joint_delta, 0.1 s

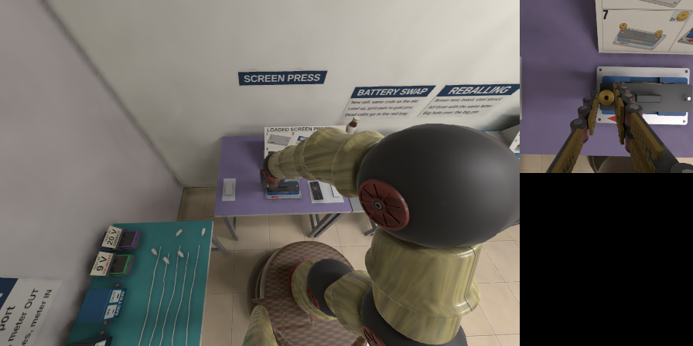R joints -19 -14 41 119 -16 19 -148, 439 111 768, 28 0 -96, 2 -100 1, 23. Torso joints 28. Camera 42 187 1505, 53 -4 -85, -8 -100 0

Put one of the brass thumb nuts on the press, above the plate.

R500500501500500498501510
